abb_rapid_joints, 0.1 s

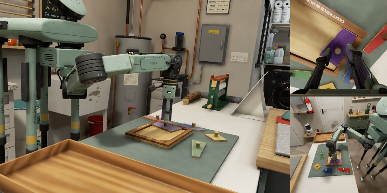R joints 44 109 -79 110 112 -93 46, 653 114 69, 0 0 -100, -40 92 0, 37. Torso joints 599. Base. Camera 1036 -868 360, -44 88 -19, 88 46 7
MoveAbsJ [43.8,108.9,-78.8,110.4,111.6,-93.3,45.8], vmax, fine, tool0;
g_MoveTo 37.4;
Set_torso [599.2];
Set_base [0.0,0.0,0.0];

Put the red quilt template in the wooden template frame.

MoveAbsJ [41.2,110.4,-77.0,111.5,113.8,-94.1,43.9], vmax, fine, tool0;
Set_base [-0.1,0.0,0.0];
